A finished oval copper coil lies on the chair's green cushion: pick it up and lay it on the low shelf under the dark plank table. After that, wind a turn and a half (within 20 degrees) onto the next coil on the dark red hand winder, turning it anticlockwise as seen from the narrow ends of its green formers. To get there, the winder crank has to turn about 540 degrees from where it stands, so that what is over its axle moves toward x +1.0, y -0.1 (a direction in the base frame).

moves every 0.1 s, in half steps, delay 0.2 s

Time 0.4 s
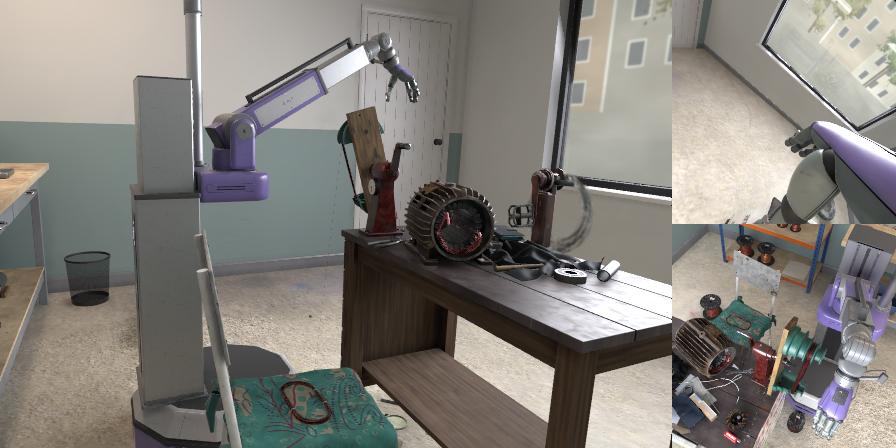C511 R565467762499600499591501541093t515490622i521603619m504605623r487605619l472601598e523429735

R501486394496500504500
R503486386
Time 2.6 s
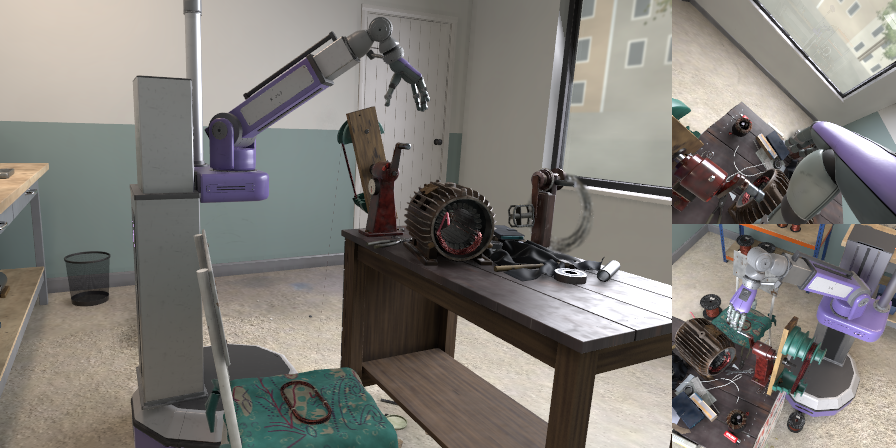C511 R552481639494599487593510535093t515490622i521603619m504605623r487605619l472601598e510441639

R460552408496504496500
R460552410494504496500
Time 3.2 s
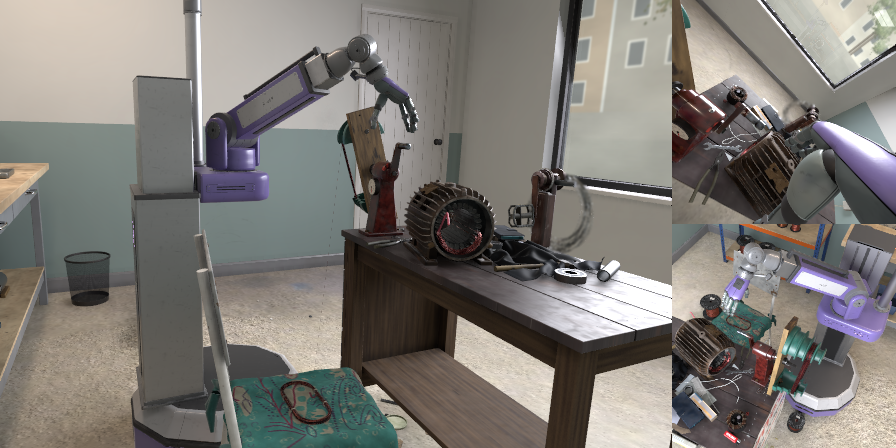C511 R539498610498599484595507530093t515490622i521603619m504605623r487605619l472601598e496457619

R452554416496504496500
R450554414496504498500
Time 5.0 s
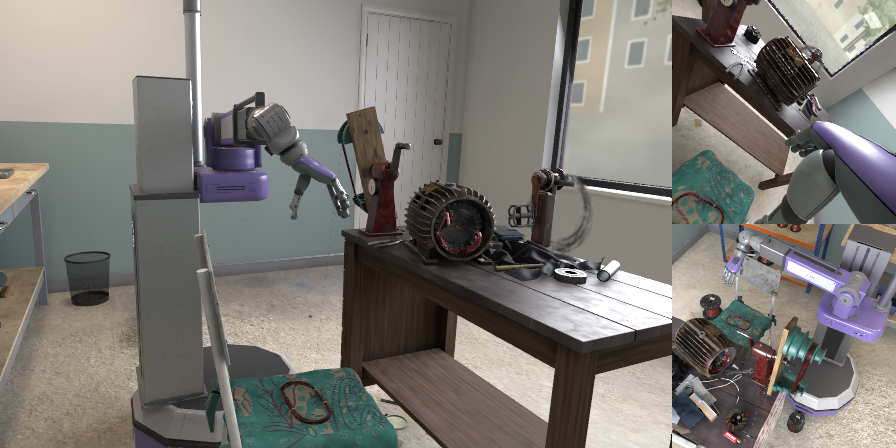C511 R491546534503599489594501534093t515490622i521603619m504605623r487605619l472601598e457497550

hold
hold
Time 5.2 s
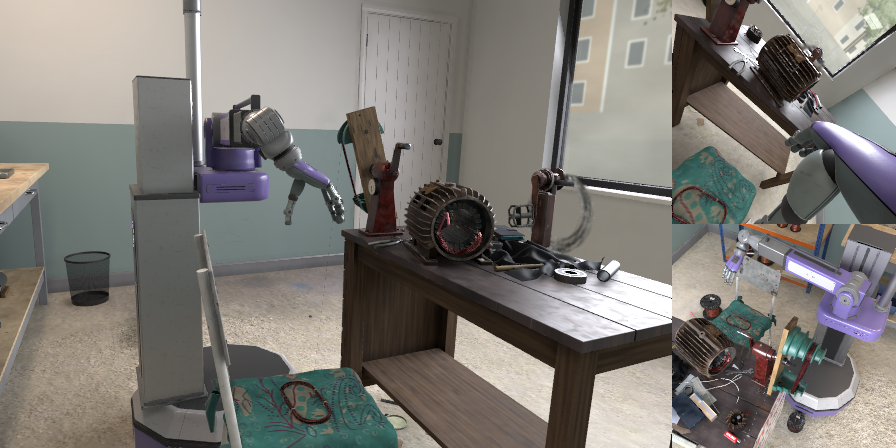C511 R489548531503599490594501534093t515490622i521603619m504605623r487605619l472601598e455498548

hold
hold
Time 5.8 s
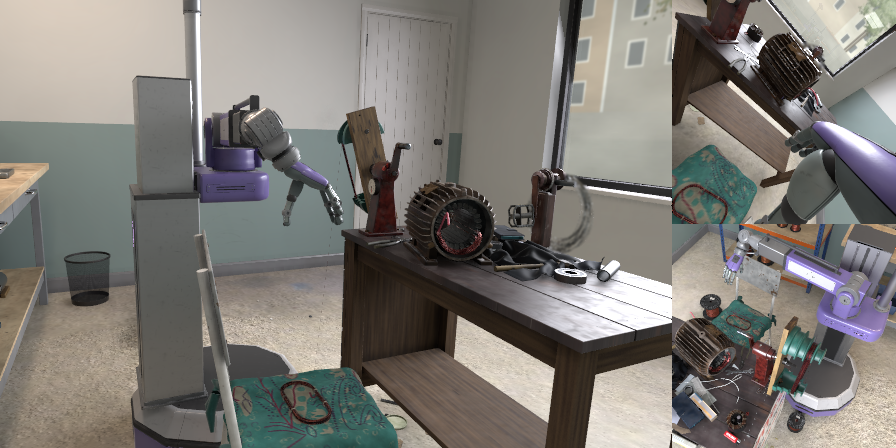C511 R489548531503599489594501534093t515490622i521603619m504605623r487605619l472601598e456498548

hold
R500500502
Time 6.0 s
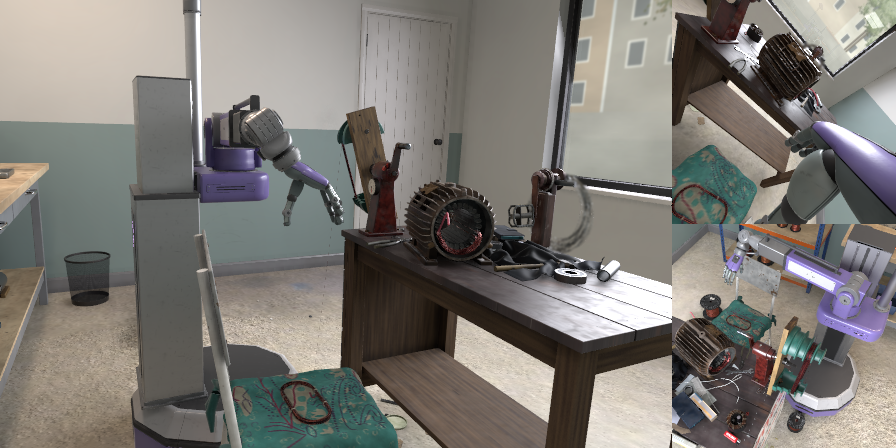C511 R489548532503599489594501534093t515490622i521603619m504605623r487605619l472601598e456498548

R500506502e500508498
R502514502e500516498
R502522502e500524498
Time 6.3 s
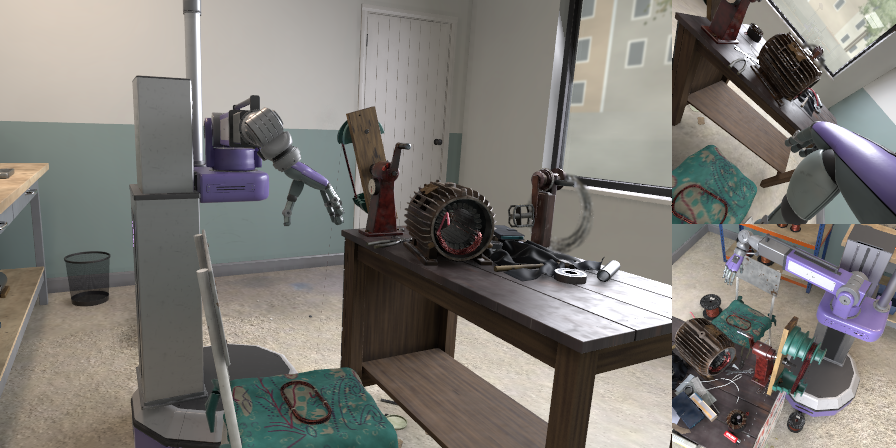C511 R489548532503599489594501534093t515490622i521603619m504605623r487605619l472601598e456498548

R500528502e500530498
R500536502e500538498
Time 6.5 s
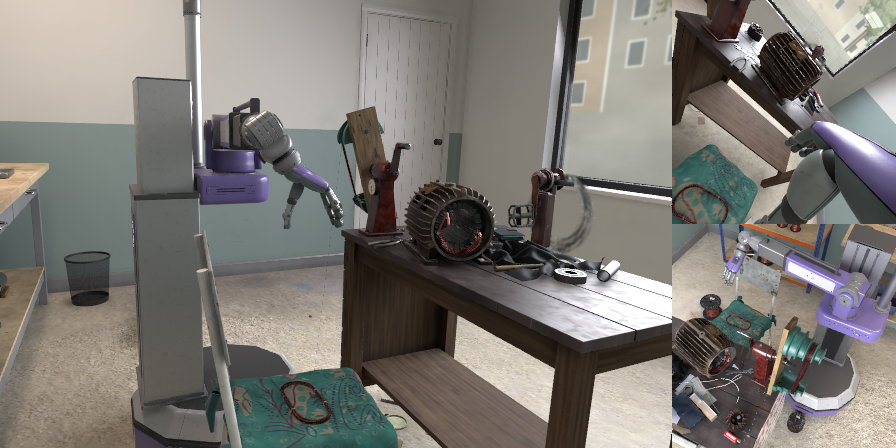C511 R489551532503599489594501534093t515490622i521603619m504605623r487605619l472601598e456501548

R500544502e500546498
R502550502e500552498
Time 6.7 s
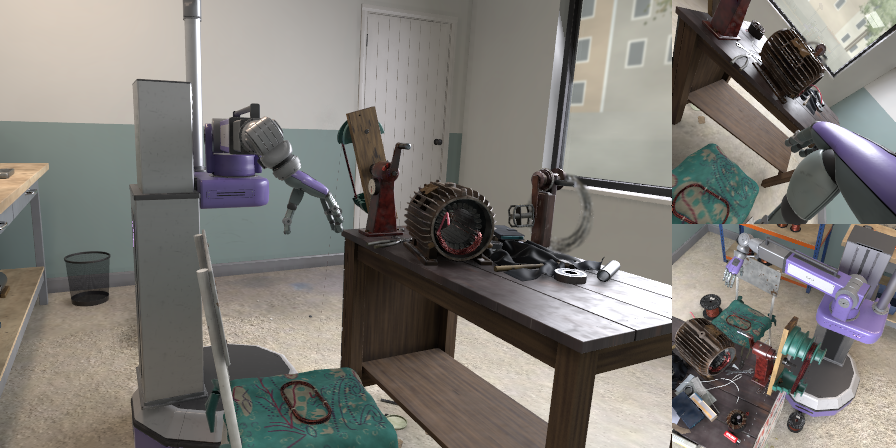C511 R489555532503599489594501534093t515490622i521603619m504605623r487605619l472601598e456505548

R500554502e500554498
R500548502500498500500e500548498
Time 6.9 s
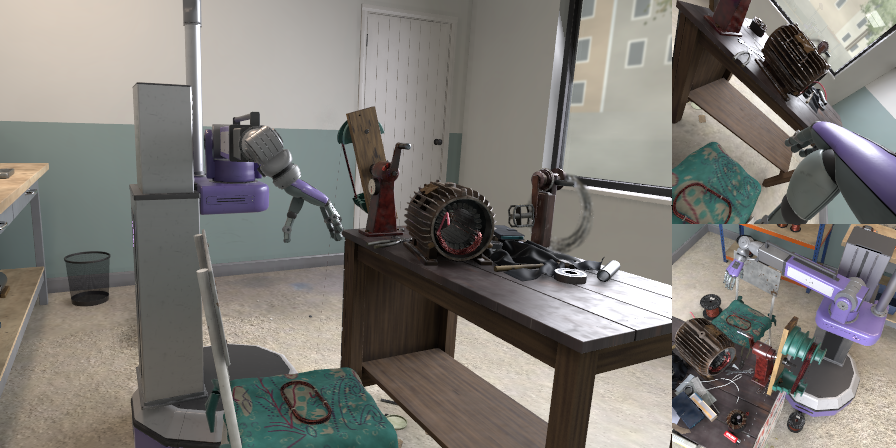C511 R489560532503599489594501534093t515490622i521603619m504605623r487605619l472601598e456510548

R500538502e500540498
R500538502500500500500e500542500
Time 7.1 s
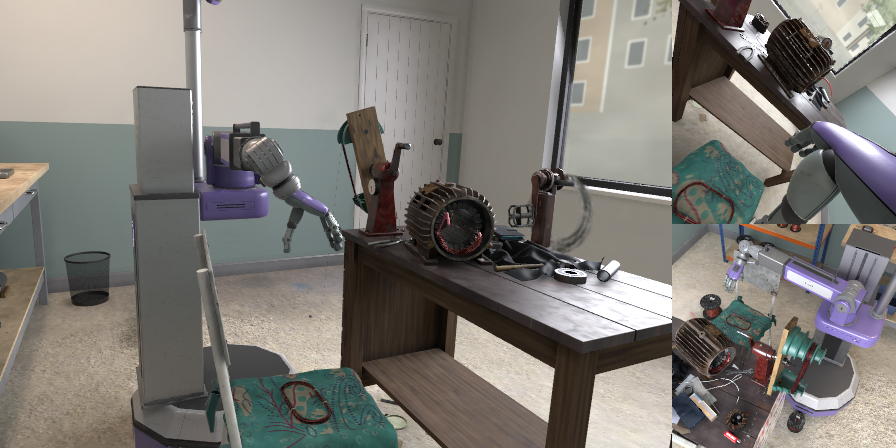C511 R489566532503599489594501535093t515490622i521603619m504605623r487605619l472601598e456515548

R500546502e498548500
R500546502e500548500
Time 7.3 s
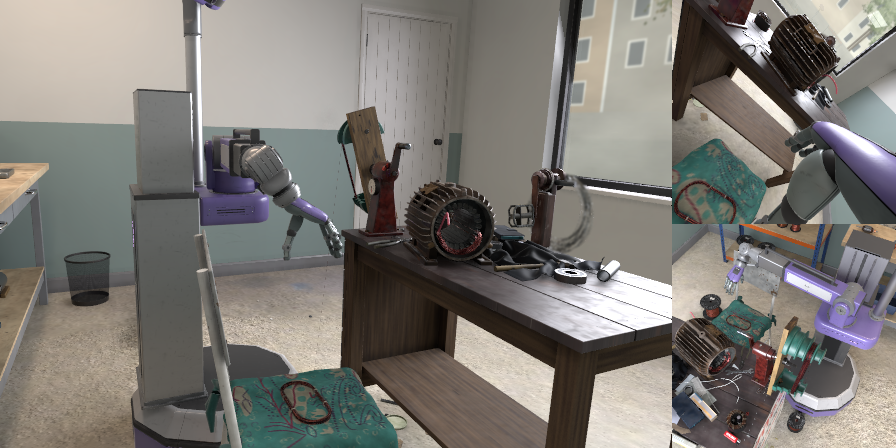C511 R489570532503599490594501535093t515490622i521603619m504605623r487605619l472601598e456520548

R502544502e500546500
R502544502e500546500
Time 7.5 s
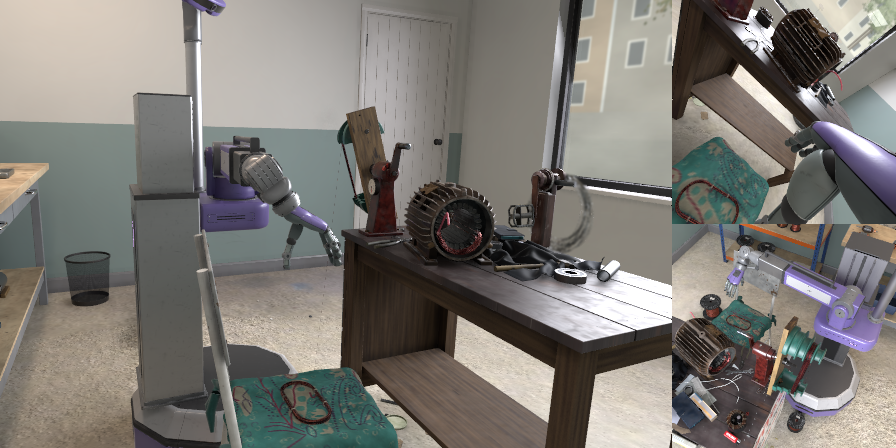C511 R489575532503599490594501535093t515490622i521603619m504605623r487605619l472601598e456525548

R500546502e500548500
R500546502e500548500
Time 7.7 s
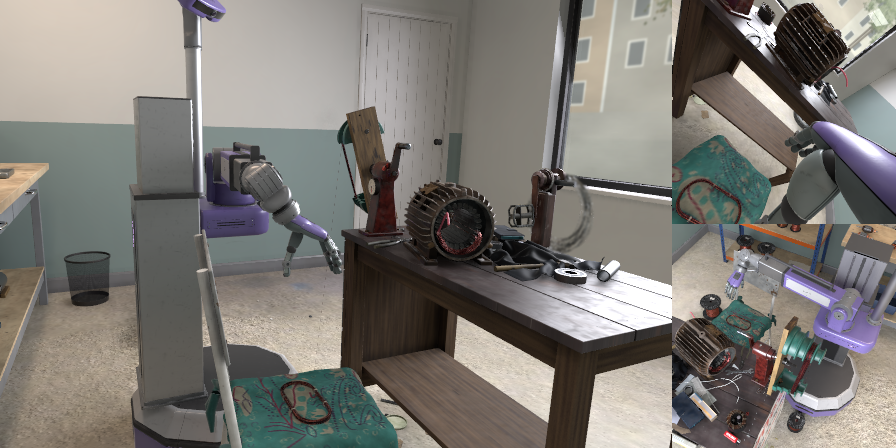C511 R489580532503599490594501535093t515490622i521603619m504605623r487605619l472601598e456529548

R500546500e500548500
R500548500e500548498
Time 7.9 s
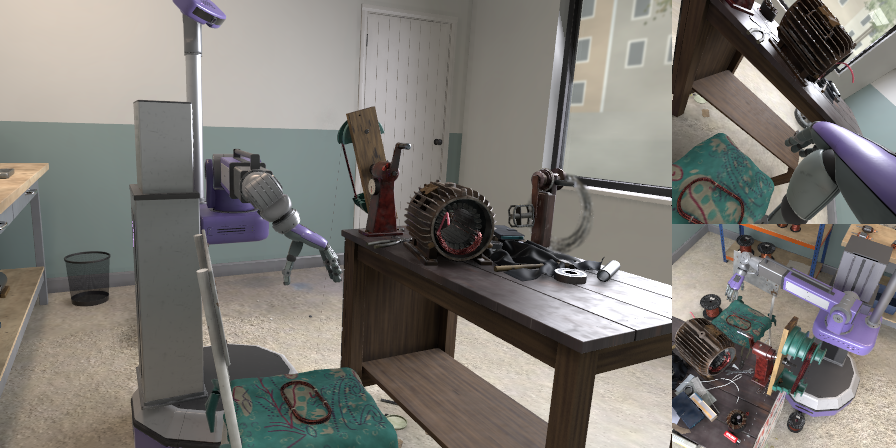C511 R489585532503599490594501535093t515490622i521603619m504605623r487605619l472601598e456534548

R500538502e500540500
R500536502e500538500
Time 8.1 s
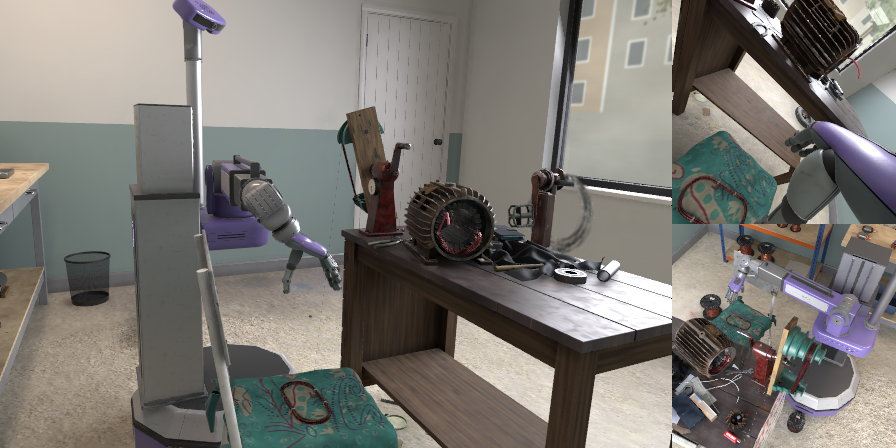C511 R489590532503599490594501535093t515490622i521603619m504605623r487605619l472601598e456540548

R502538502e500542500
R500544502e500546500
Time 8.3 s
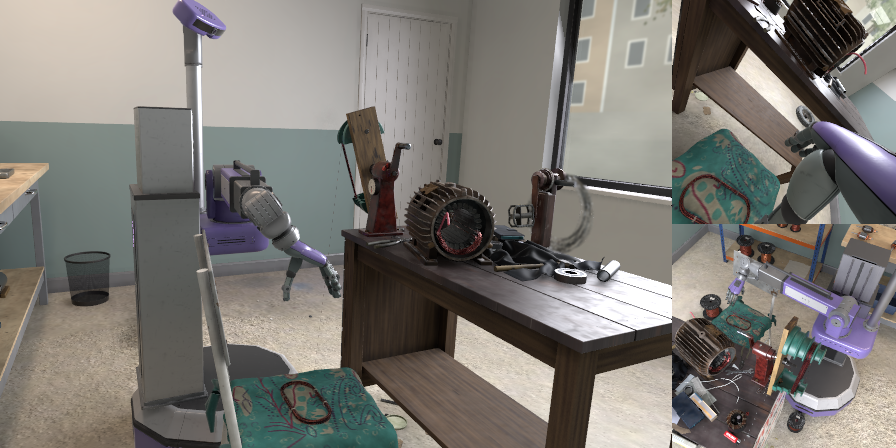C511 R489594532503599490594501535093t515490622i521603619m504605623r487605619l472601598e456543548

R500544502e500546500
R500550502e500550500
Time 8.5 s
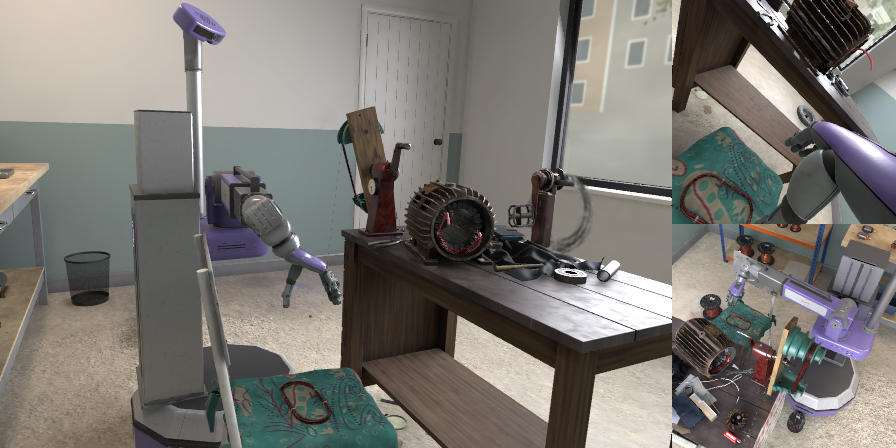C511 R489598532503599490594501535093t515490622i521603619m504605623r487605619l472601598e456548548

R502542502e500544498
R500538502e500540500
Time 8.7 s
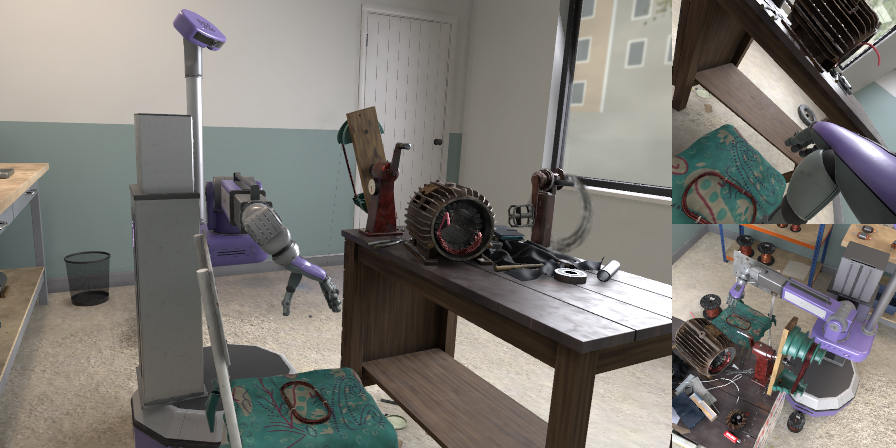C511 R489603532503599490594501535093t515490622i521603619m504605623r487605619l472601598e456553548

R500538500e500540500
R500540500e500542500
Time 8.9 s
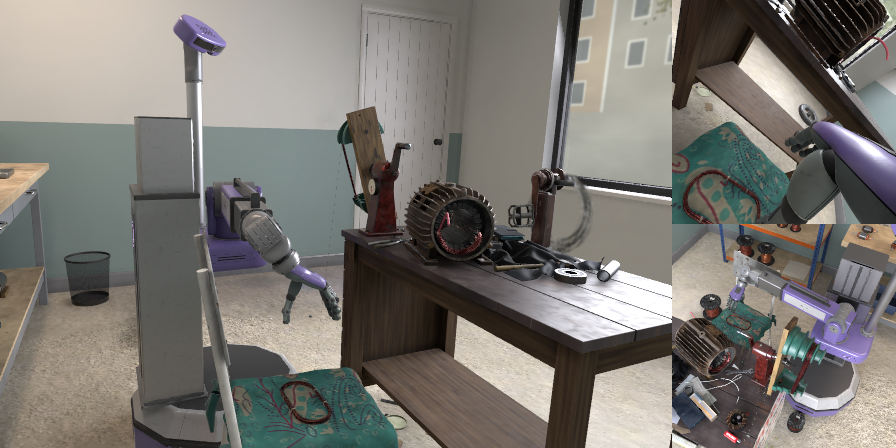C511 R489607532503599490594501535093t515490622i521603619m504605623r487605619l472601598e456557548

R500546502e500548500
R500546502e500548500
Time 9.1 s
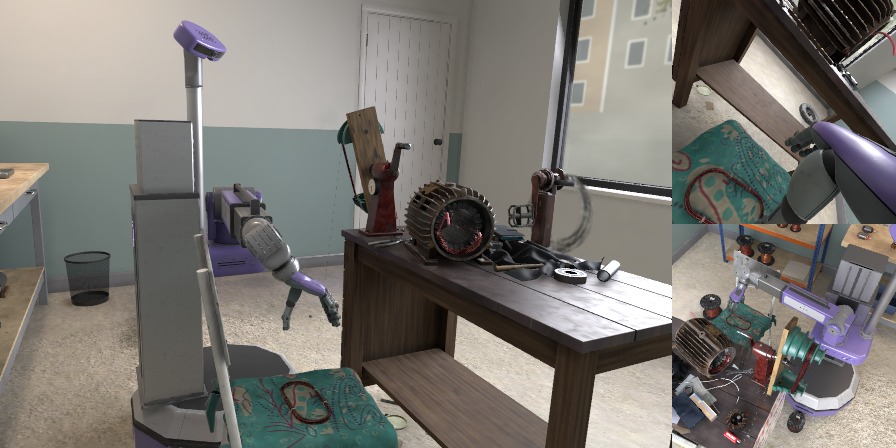C511 R489612532503599490594501535093t515490622i521603619m504605623r487605619l472601598e456562548

R500546502e500548500
R502544502e500546500
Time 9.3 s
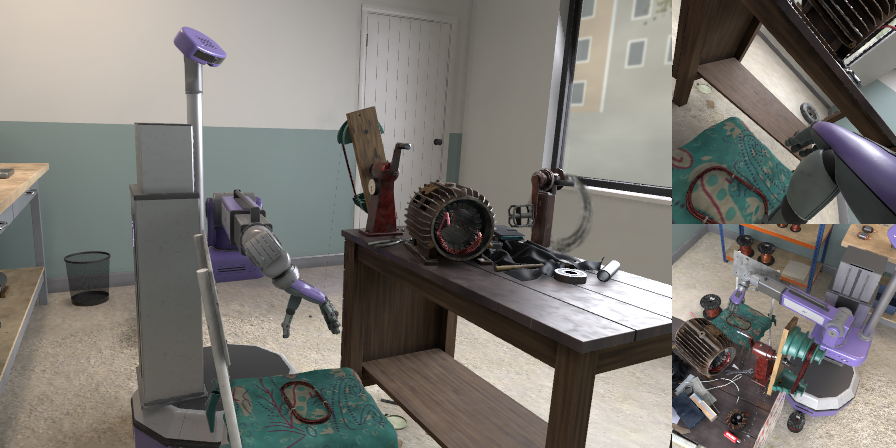C511 R489617532503599490594501535093t515490622i521603619m504605623r487605619l472601598e456567548

R500546502e500548498
R500540500e500542500
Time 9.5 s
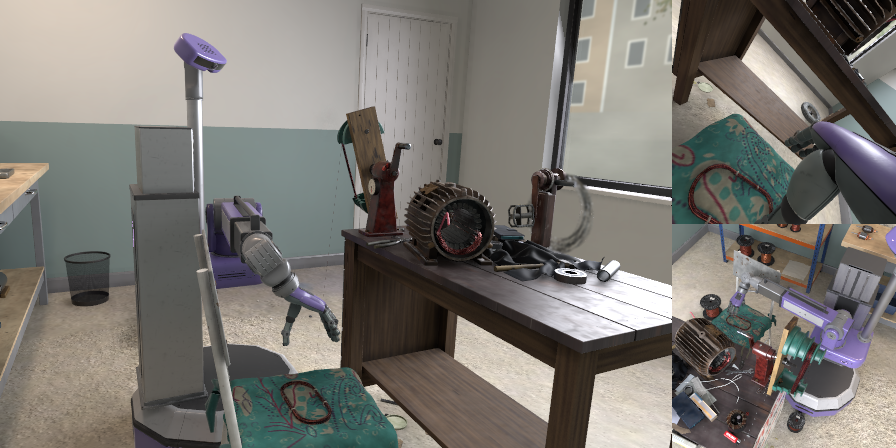C511 R489622532503599490594501535093t515490622i521603619m504605623r487605619l472601598e456572548

R500532500e500536500
R500526502e500528500
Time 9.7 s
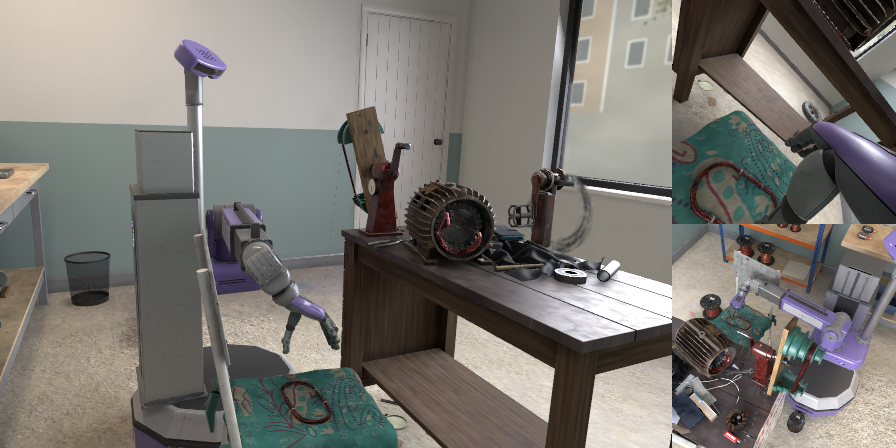C511 R489626532503599490594501535093t515490622i521603619m504605623r487605619l472601598e456576548

R500520502e500522500
hold
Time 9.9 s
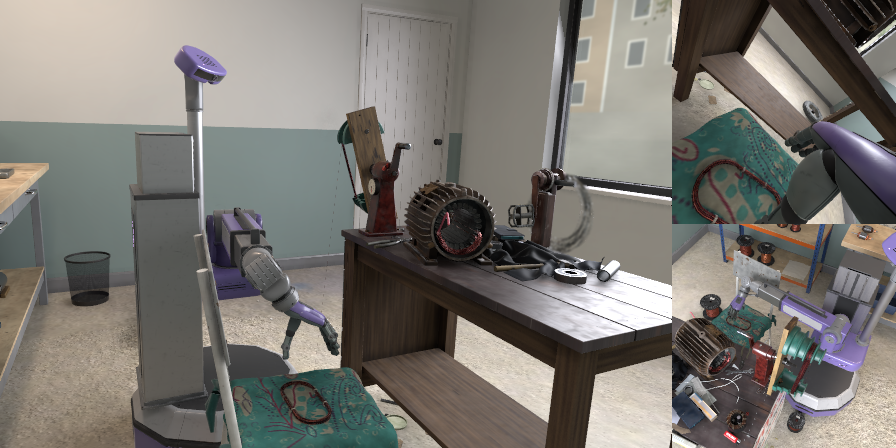C511 R489629532503599490594501535093t515490622i521603619m504605623r487605619l472601598e456579548

hold
hold
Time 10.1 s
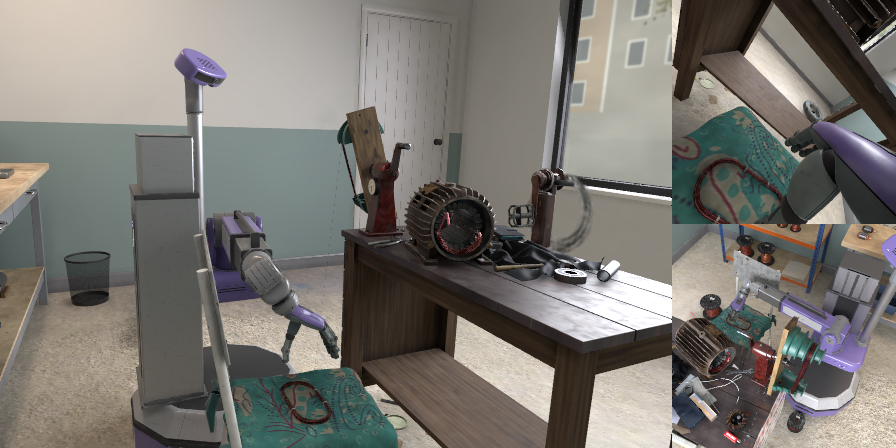C511 R489630532503599490594501535093t515490622i521603619m504605623r487605619l472601598e456580548

hold
hold
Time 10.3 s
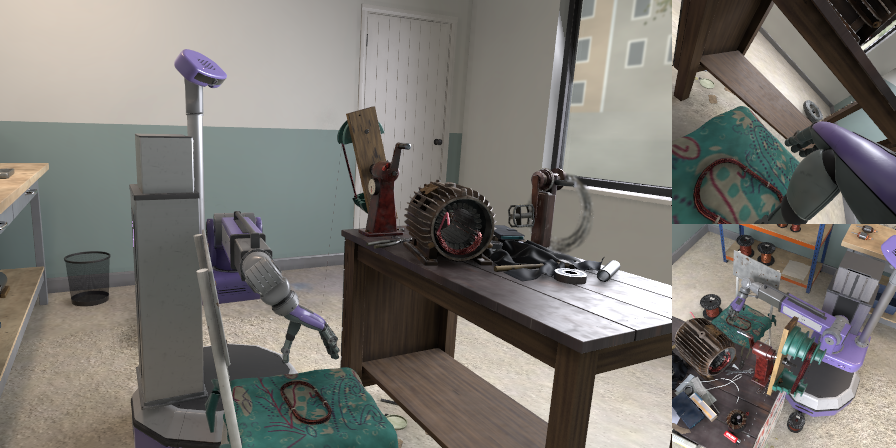C511 R489630532503599490594501535093t515490622i521603619m504605623r487605619l472601598e456580548

R500510498502498500500
R500520496
R498536492506496502500
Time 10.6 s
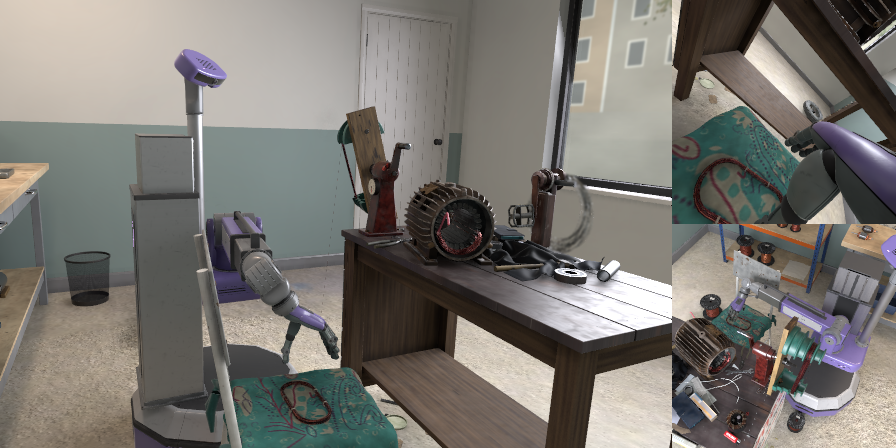C511 R489630532503599490594501535093t515490622i521603619m504605623r487605619l472601598e456581547

R495548488508494504500
R495560484510492504500
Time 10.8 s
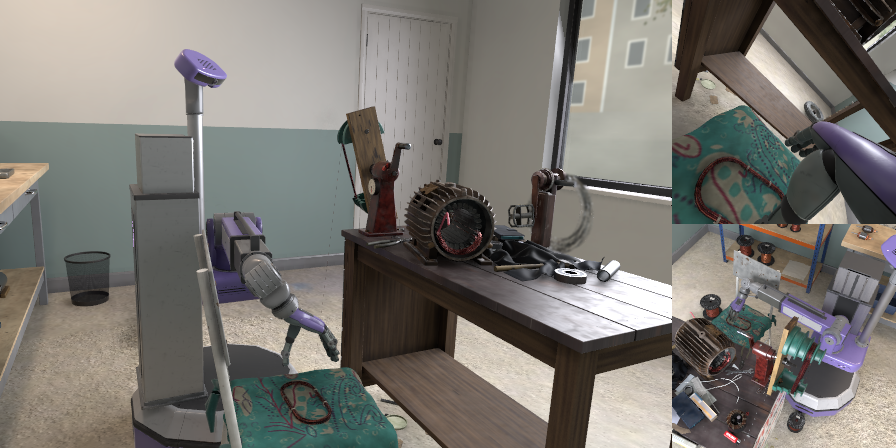C511 R489633531503600491593500536093t515490622i521603619m504605623r487605619l472601598e456584546

R495566486510492504500
R495564488508494504500
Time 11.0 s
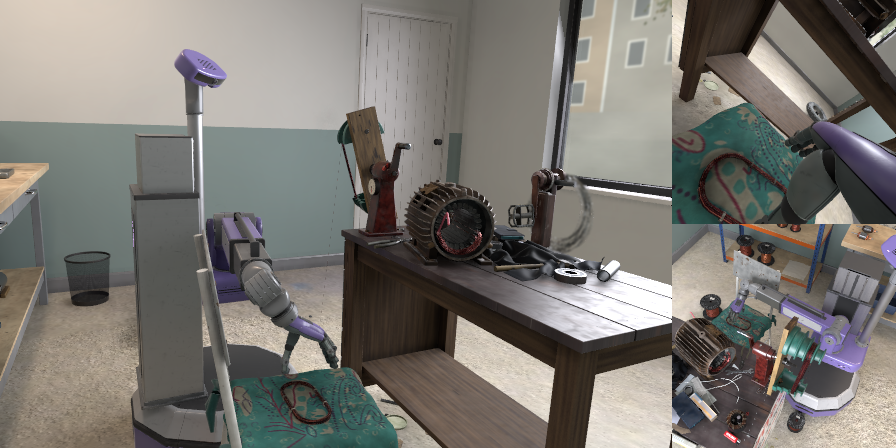C511 R489639530502600495593500538093t515490622i521603619m504605623r487605619l472601598e456589541

R498554492504496502500
R498542496502498502500
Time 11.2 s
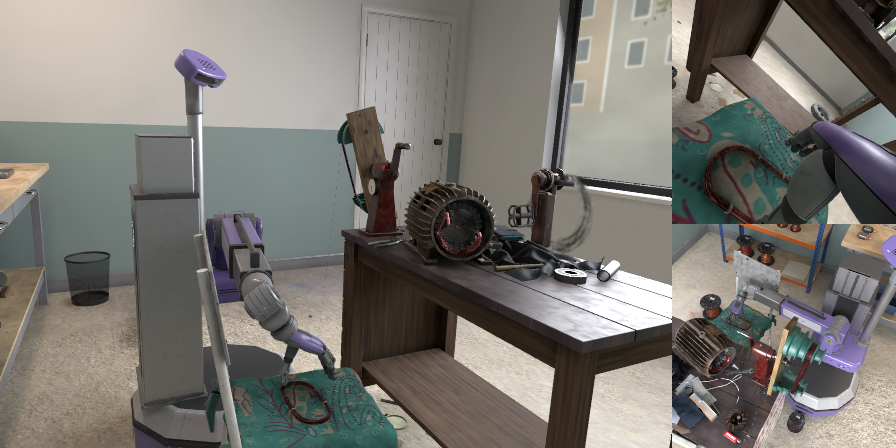C511 R488646528501600498591500541093t515490622i521603619m504605623r487605619l472601598e457595538

R500532500
R500522502
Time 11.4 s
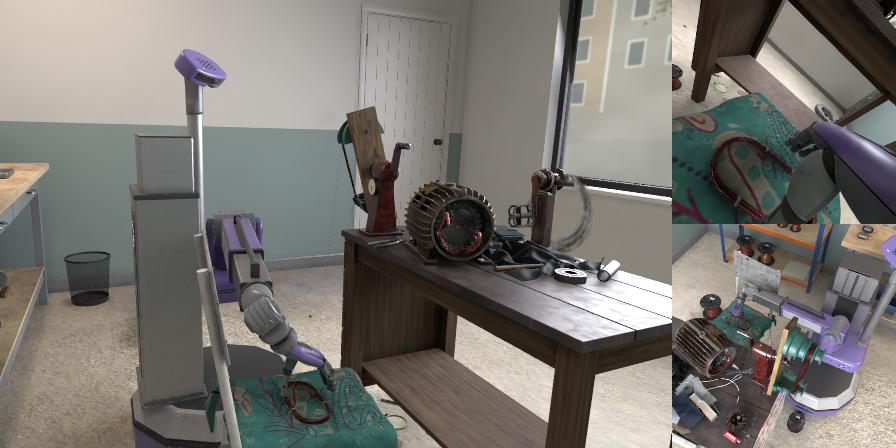C511 R488651528500600500591500542093t515490622i521603619m504605623r487605619l472601598e457599537

R500512502
R500504502
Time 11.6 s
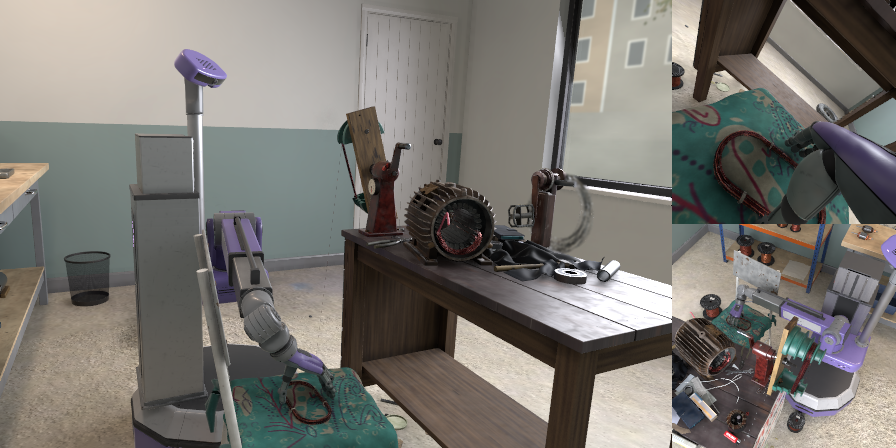C511 R488655527500600500591500542093t515490622i521603619m504605623r487605619l472601598e457602536

hold
hold
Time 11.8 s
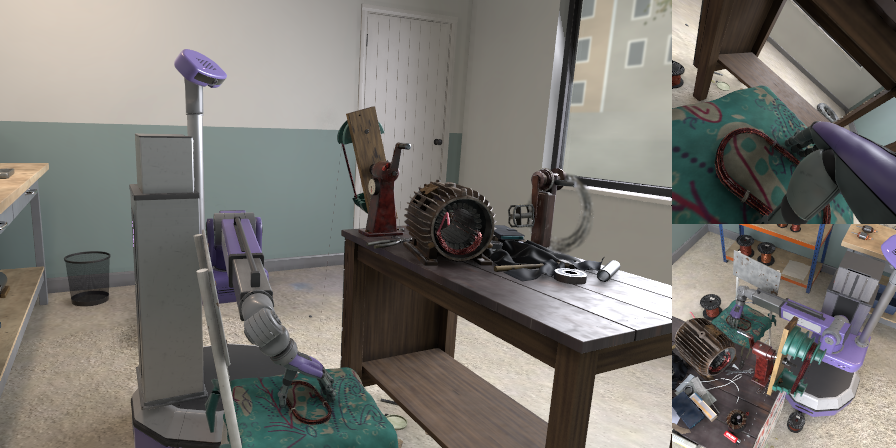C511 R488656528500600500591500542093t515490622i521603619m504605623r487605619l472601598e457602537

Rt500503500i500497501m500496500r500497500l500498501
Rt500507500i500494502m500493500r500493500l500495503
Rt500510500i500491503m500490500r500490500l500493504
Rt500512500i500490502m500488500r500489500l500494503
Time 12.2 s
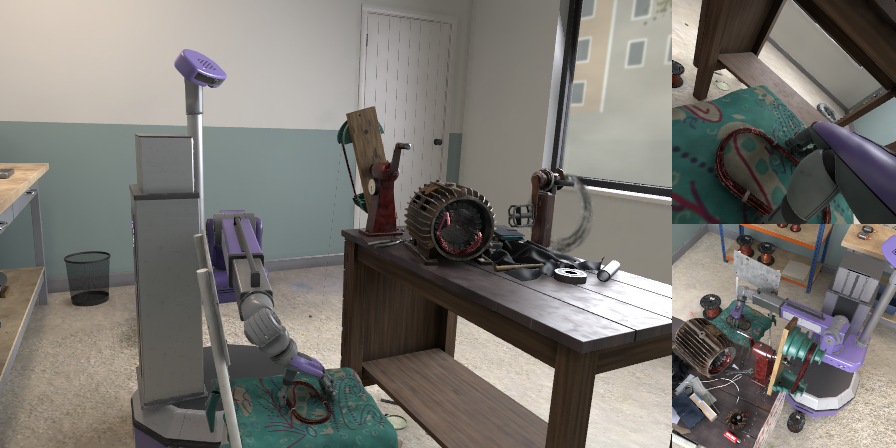C511 R488656528500600500591500542093t515491622i521602619m504604623r488604620l472600599e457602537

Rt500505500i500499500m500498500r500495500
Rt500512502i500496501m500499501r500499500
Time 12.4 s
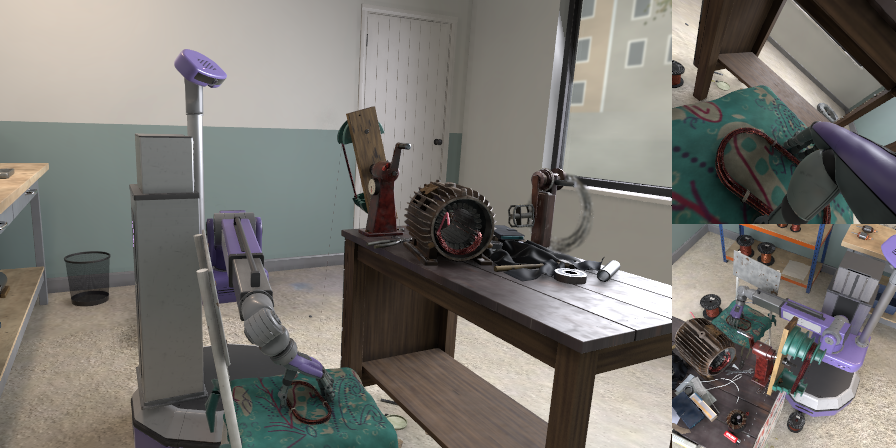C511 R488655528500600500591501542087t515496622i521597621m504599623r488597620l472596601e457602537

Rt501522501i500491502m500498501r500498500
Rt501525500i499488502m500496500
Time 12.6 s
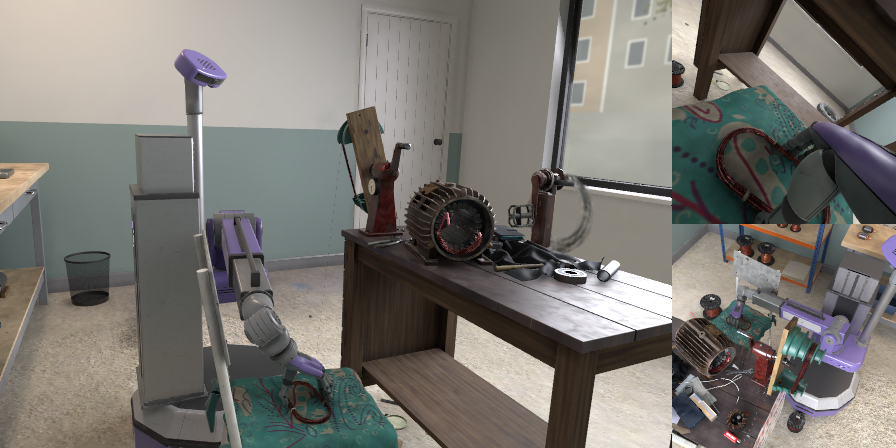C511 R488655528499600500591501542085t515497622i521596621m504596623r487595619l472594602e457602537

R502500502t501525500i499488502m500495500r500496501l500499500
R502494502m500494500l501498501
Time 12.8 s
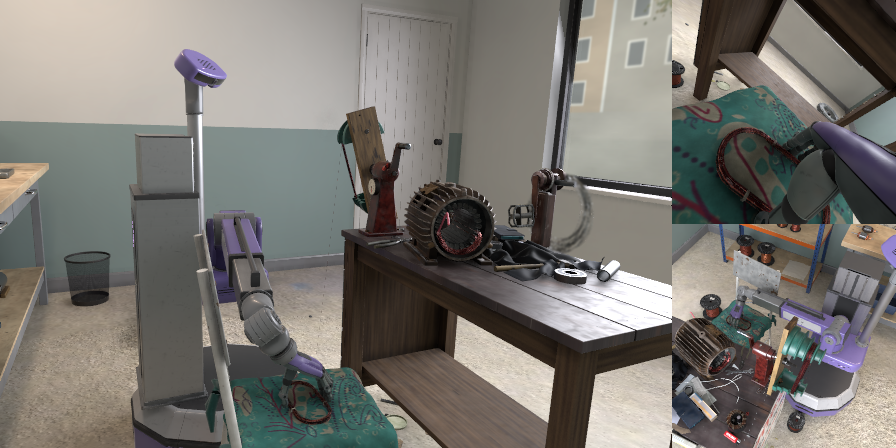C511 R488655528500600500591501542083t515498622i521595621m504596623r487595619l472594602e457602537

R506480504i500487502r500495501
R512462505t500524499r501496500
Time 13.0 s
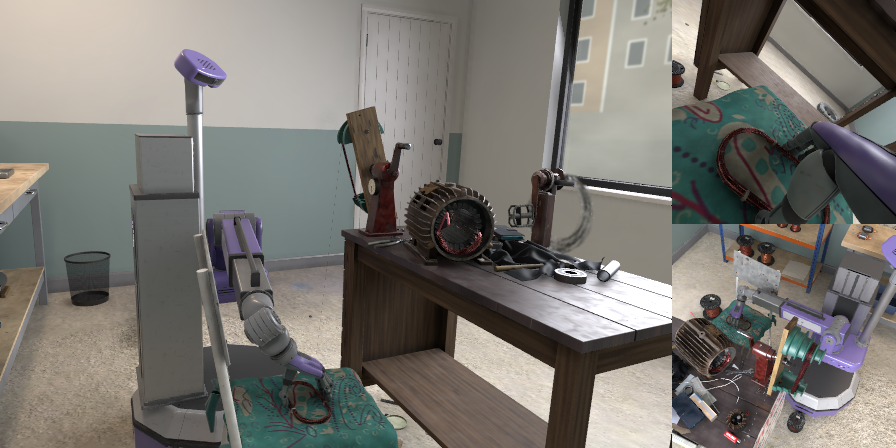C511 R488655528499600500591501542082t515498622i521596621m504596623r487596619l472593603e457601537

R520450509r501497500
R527444513
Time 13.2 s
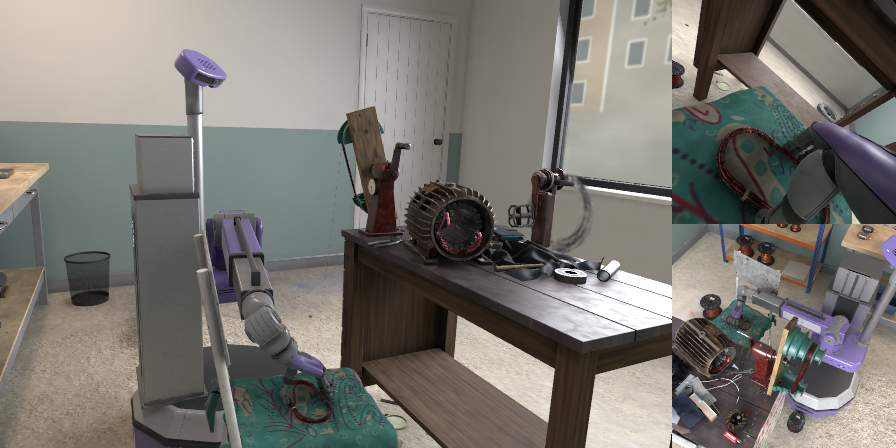C511 R488653528500600500591500542082t515499623i521596621m504596623r487595620l472592603e458599537

R527452515r500495501
R521464513
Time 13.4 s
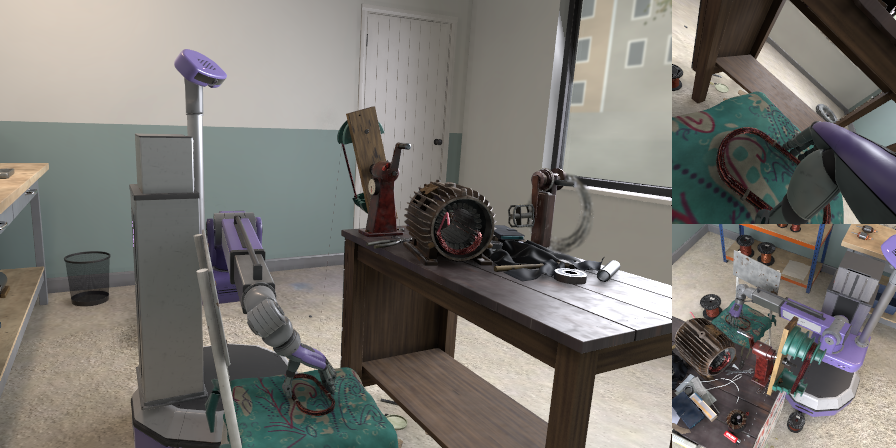C511 R491648529500600500591500542082t515499622i521596621m504596623r488596619l472592603e460594538

R514480507
R506490504
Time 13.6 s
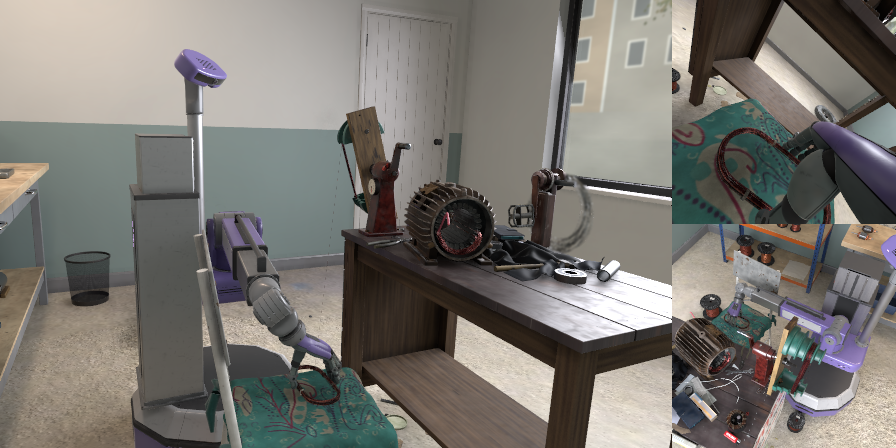C511 R493643530500600500591500542082t515499622i521596621m504596623r488596619l472592603e462591539

R502496502
Rt499524499r500496500
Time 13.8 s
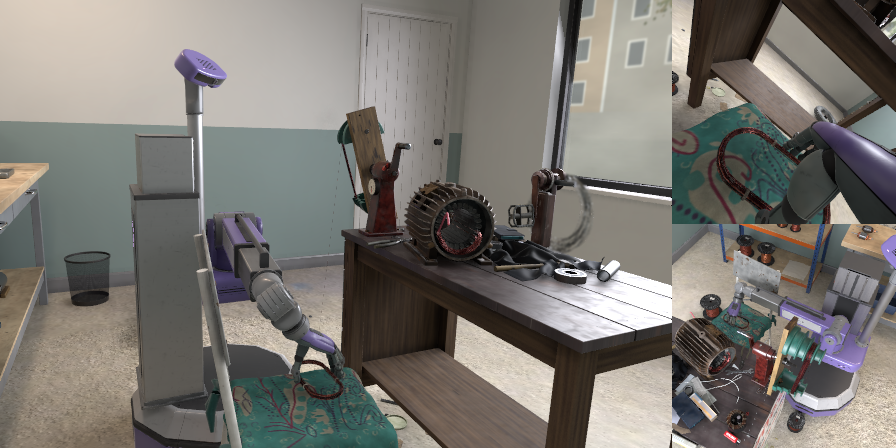C511 R495641531500600500591500542082t515499622i521596621m504596623r487595620l472592603e463590540

hold
hold
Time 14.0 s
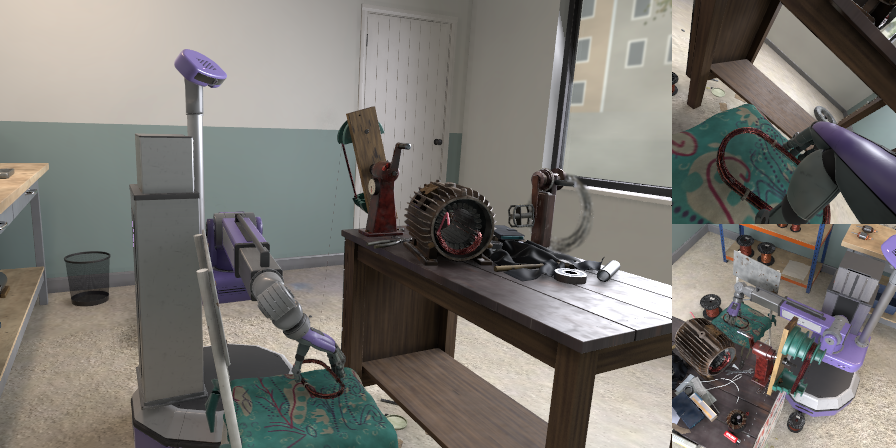C511 R495641531500600500591500542082t515499622i521596621m504596623r487595620l472592603e463590540

hold
Rr501495501
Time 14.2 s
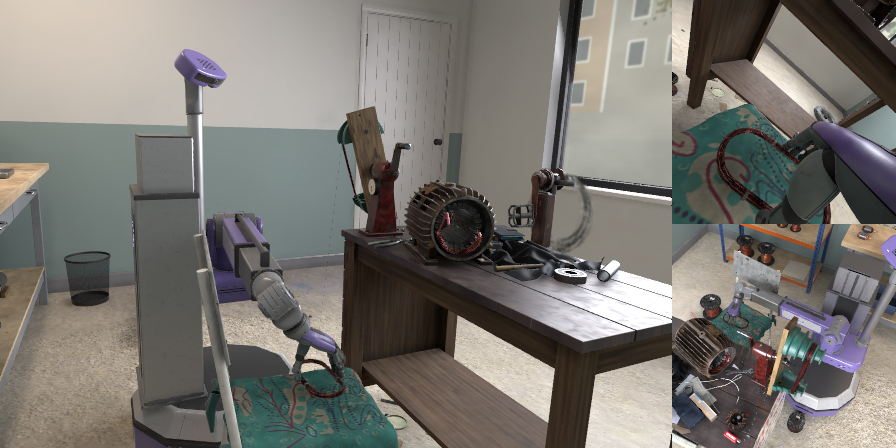C511 R495641531500600500591500542082t515499622i521596621m504596623r487596619l472592603e463590540

R500500500
hold
hold
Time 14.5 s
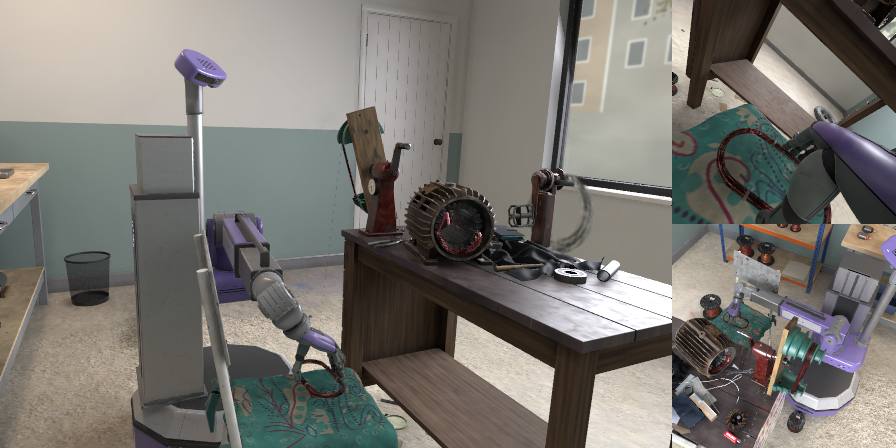C511 R495641531500600500591500542082t515499622i521596621m504596623r488596619l472592603e463590539

hold
R510498508
R523500517498500500500
